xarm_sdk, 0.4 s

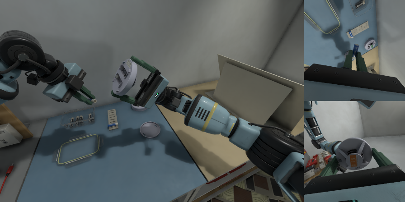R 514 73 320, -32 72 61, 26 -55 79, 99. L 563 225 210, 34 -29 -89, 88 -24 41, 13. Base. Camera 212 0 472, 79 0 -61, 0 -100 0
right.set_servo_cartesian([513.7, 73.1, 319.8, 52.2, -0.6, -155.6])
right.set_gripper_position(764)
left.set_servo_cartesian([563.2, 224.9, 210.4, 155.3, 9.9, 69.9])
left.set_gripper_position(98)
base.move(0.0, 0.0, 0.0)

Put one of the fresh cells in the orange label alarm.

right.set_servo_cartesian([513.5, 73.2, 320.1, 52.2, -0.6, -155.6])
right.set_gripper_position(687)
left.set_servo_cartesian([535.4, 210.3, 270.3, 145.3, 9.4, 54.6])
left.set_gripper_position(0)
